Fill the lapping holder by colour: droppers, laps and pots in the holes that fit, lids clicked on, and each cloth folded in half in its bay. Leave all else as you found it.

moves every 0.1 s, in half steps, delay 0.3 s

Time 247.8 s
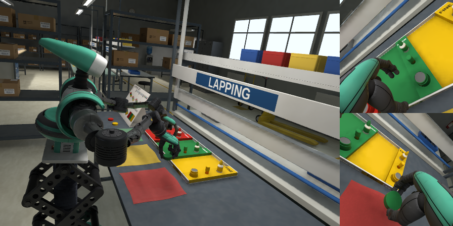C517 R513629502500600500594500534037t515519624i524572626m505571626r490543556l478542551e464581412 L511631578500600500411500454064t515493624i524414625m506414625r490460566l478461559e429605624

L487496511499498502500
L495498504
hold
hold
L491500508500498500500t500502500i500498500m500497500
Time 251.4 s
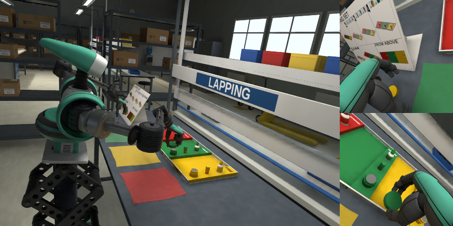C517 R521633547500600500589500545038t516519624i524572626m506571625r490543556l478542551e492585451 L422634671500600500461500408068t515495624i524412625m506411625r490460566l478461559e335555625

R506512538501498498500 L449520574500486500500
R506514538 L451526574502488501500
R506514538500498500500 L456530574503490499500
R507512536500498500500 L459534571503492499500
R505510532 L464534563500492500500
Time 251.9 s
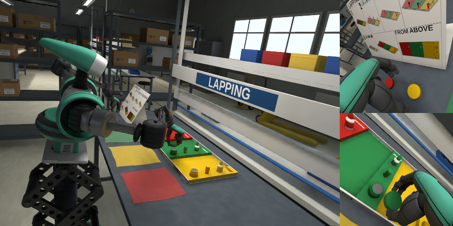C517 R522636557500600500588500547038t516519624i524572626m506571625r490543556l478542551e494586461 L408638689500600500473499404068t515495624i524412625m506411625r490460566l478461559e335555625

R505508528 L470528552500492500500
R503506520 L479520541
R502506513502498501500 L484514528502496501500
R501502505 L492506514
R501500503 L497500505
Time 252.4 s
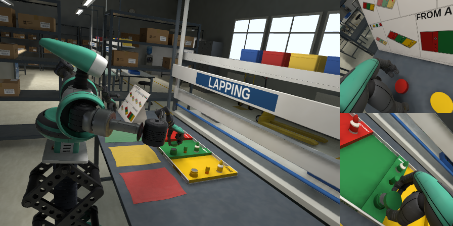C517 R524639565500600500588500548038t516519624i524572626m506571625r490543556l478542551e495587469 L399646705500600500480500402068t515495624i524412625m506411625r490460566l478461559e338559630

hold
hold
hold
R500502500t500516497i499491498m500493498
R501506498t501519496i499490498m499492498
R501510498t501520496
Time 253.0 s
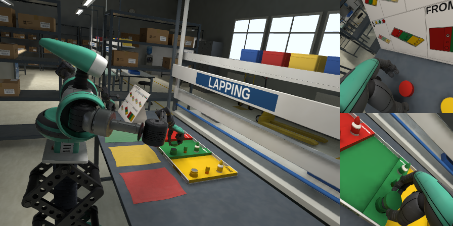C517 R524640567500600500588500548038t516519624i524572626m506571625r490543556l478542551e495588469 L397647708499600500481500402068t515495624i524412625m506411625r490460566l478461559e339559631

R503512499i499490498
R502512501m500492498
R500512500
R500512500
R500512500
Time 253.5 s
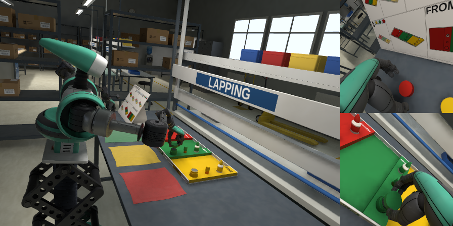C517 R524642566500600500588500548037t515520624i524571626m506571625r490543556l478542551e494589469 L397647708499600501481500402068t515495624i524412625m506411625r490460566l478461559e339559631

R500510500
R500508500
R500506500
R500506500
R500506500
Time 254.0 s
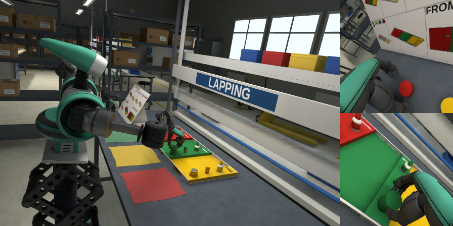C517 R524645567500600500588500548037t515519624i524571626m506571625r490543556l478542551e494590469 L397647708499600500481500402068t515495624i524412625m506411625r490460566l478461559e339559631

R500506500
R500506500
R500506500
R500506500
R500504500
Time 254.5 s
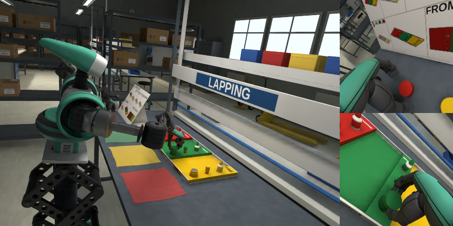C517 R524647567500600500588500548037t515519624i524571626m506571625r490543556l478542551e494591470 L397647708499600500481500402068t515495624i524412625m506411625r490460566l478461559e339559631

R500504500
R500504500
R500504500
R500504500e501494503
R500504500 Le496506500
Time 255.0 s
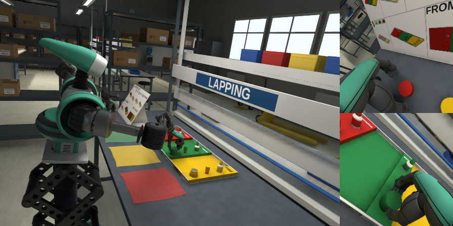C517 R524648567500600500588500548037t515519624i524571626m506571625r490543556l478542551e494592470 L397647708499600500481500402068t515495624i524412625m506411625r490460566l478461559e339559631

R500504500
Rt502522495i498488497m500490497
Rt502524494i498487497m500489497
R500500500t503527493i498486496m500488496
hold
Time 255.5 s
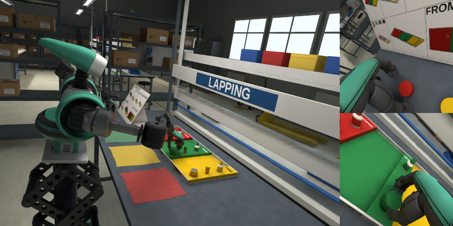C517 R524649567500600500588500548036t515519624i524571625m506571625r490543556l478542551e494591470 L397647708499600501481500402068t515495624i524412625m506411625r490460566l478461559e338560631

hold
L500498500
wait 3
R501502498
R501504498
hold
R500506500
R500508500
hold
R500510500
hold
R500512500
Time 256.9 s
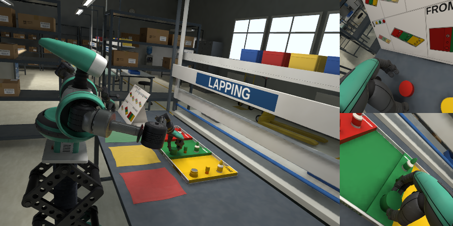C517 R524649567500600500588500548036t515519624i524571625m506570625r490543556l478542551e494591470 L397647708499600501481500402068t515495624i524412625m506411625r490460566l478461559e338560631

R501514498
hold
R501516498
R500518500
hold
R499520497
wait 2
R500524500t503532490i498484496m500487496
R500528500t503533490m500486496
R499530497m500485495
R499532497
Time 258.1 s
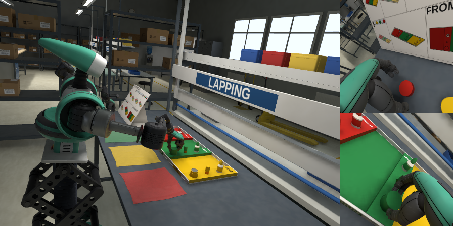C517 R525649567501600501587499548036t515519624i524571625m506570625r490543556l478542551e494592470 L397647708500600501481500402068t515495624i524412625m506411625r490460566l478461559e338560631

R501534498
R500534500
R498534499
R498534499
R499536497
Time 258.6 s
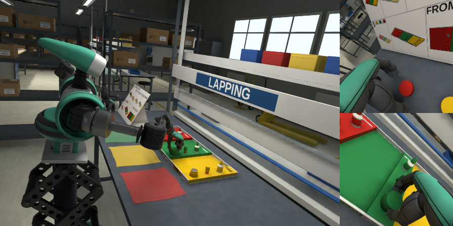C517 R525650567501600501588498548035t514519624i523570625m506569624r490543556l478542551e494592470 L397647708500600501481501402068t515495624i524412625m506411625r490460566l478461559e338560631

hold
R498536499
R498536499
hold
R498536499
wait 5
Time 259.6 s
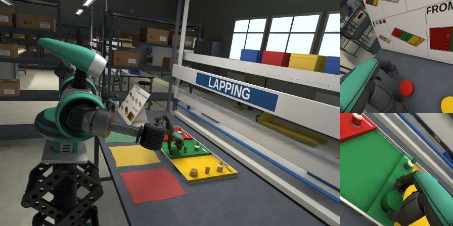C517 R525650567501600501588498548035t513519624i523569624m506569623r490543556l478542551e494593470 L397647708500600501481501402068t515495624i524412625m506411625r490460566l478461559e338560631

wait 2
R498528499t505532491i499486497m499488497
R498524499t504528493i499488498m500489498
R498518499t504526494i499489498m500491498
R498512499t504524494i499490498
R498508499t503522495m500492498
R498504499i499491498
R498502499t503521495
R498500499t502520496m500493499
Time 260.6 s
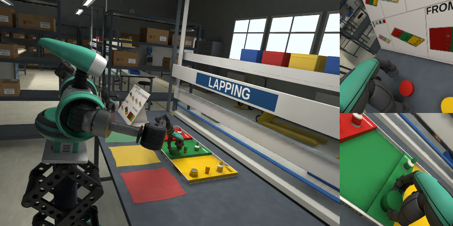C517 R525650567501600501588499548036t513519624i524570625m506569624r490543556l478542551e494592470 L397647708499600501481500402068t515495624i524412625m506411625r490460566l478461559e338560630

R498498499t502519496i498491498
R498498499
R500498500t501516497i499492498m500493498
Rt501513498i499493499m500494499
hold
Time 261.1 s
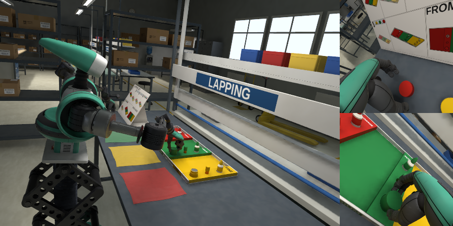C517 R525649566500600500588500548036t514519624i524571625m506570625r490543556l478542551e494592470 L398647708499600501481500402068t515495624i524412625m506411625r490460566l478461559e338560630

hold
R498502499t500507499i500496499m500497499
Rt500500499i500500499m500500499
R498504499t500499500i500501500m500501500
Rt500499500i500502500m500502500
Rt500498500i500502500m500502500
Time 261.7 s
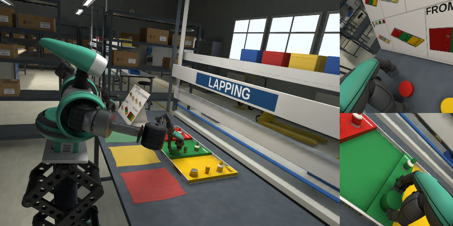C517 R525649566500600500588500548038t514518624i524571625m507570625r490543556l478542551e494592470 L398647708499600501481500402068t515495624i524412625m506411625r490460566l478461559e338560630

R500498500t500498500i500503500m500503500
R500488500t501493500i500509500m500509500r500499502l500499503
R500474500t501493500i500510500m500511500r500498506
R500458500r500499505l501498506
R499448497r500499503l500499504
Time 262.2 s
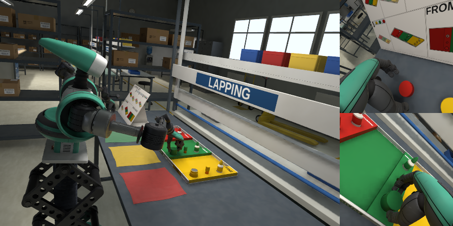C517 R524650566500600500588500548044t514515624i524575625m507574625r490543556l478542551e494592470 L398647708499600501481500402068t515495624i524412625m506411625r490460566l478461559e338560630

R500440488i499502500r500500502l500500503e503468490
R498440476r500500502l500500502
R492454454498502499500r500500502
R487470433t500501500r500500502
R485480420499502502500r500500502l501500501
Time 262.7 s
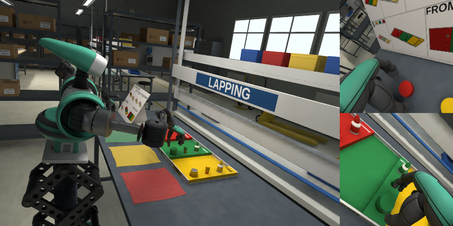C517 R524638565500600500588500548061t515509624i524584625m507584625r490541562l478540557e494586467 L398647708499600500481500402068t515495624i524412625m506411625r490460566l478461559e338560631

R486484416499502502500
R484486415499504502500
R484486415r500499501l500499501e473488418
R486488416500504500500e468488419
R487492414500504500500e461492423
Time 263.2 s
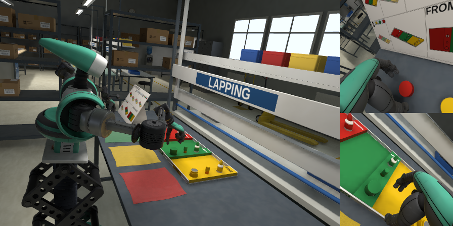C517 R521631547500600500588500547060t515509624i523585625m507584625r490541565l479540559e491584449 L398647708499600500481500402068t515495624i524412625m506411625r490460566l478461559e338560631

R489494413499504502500e457494422
R489498413499504502500
R489500413499504502500
R491496414500506500500
R489498413499506502500
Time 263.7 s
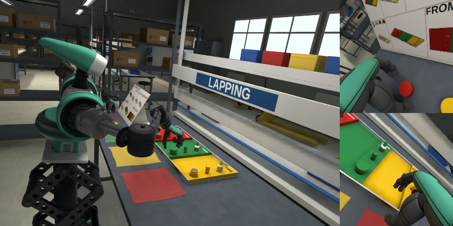C517 R518628528500600500590499544060t515509624i523585625m507584625r490540566l478539560e483582432 L398647708500600500481500402068t515495624i524412625m506411625r490460566l478461559e338560631

R489498413499506502500
R489498413
R489498413500504500500
R489498413500506500500
R489498413500506500500
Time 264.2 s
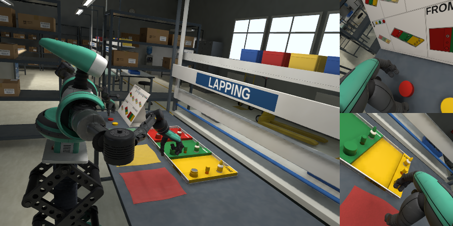C517 R514628504500600500592500539060t515509624i523585625m507584625r490540566l478539560e463581411 L397647708499600500481500402068t515495624i524412625m506411625r490460566l478461559e338560630

R490498416500506500500
R490498416
R491498426499504502500
R493498436499504502500e436500487
R494500453
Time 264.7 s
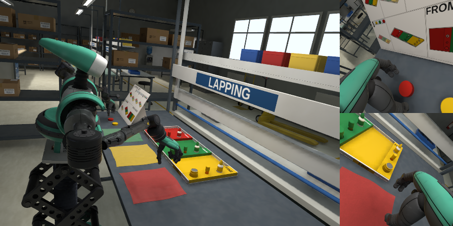C517 R512627482500600500594500535060t515509624i523585625m507584625r490540566l478539560e440579401 L397647708499600500481500402068t515495624i524412625m506411625r490460566l478461559e338560630

R498500467500502500500
R498502483
hold
hold
hold
